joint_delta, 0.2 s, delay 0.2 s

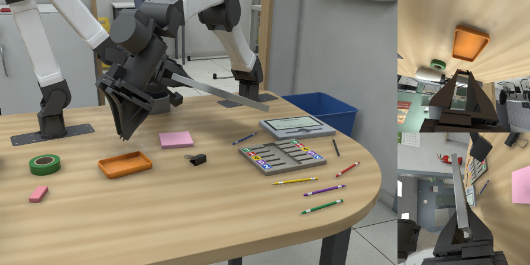R joints 87 -12 157 -33 132 -94, 222 8 136, 70 65 -28, 3 -42 -91, 13. L joints 59 45 55 46 76 -19, 326 -193 82, 7 -59 -81, 99 12 -1, 24. Camera 1079 -422 401, -82 43 -38, 47 88 0

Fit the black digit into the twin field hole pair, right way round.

R500500500500500500490 L473460435627494588496
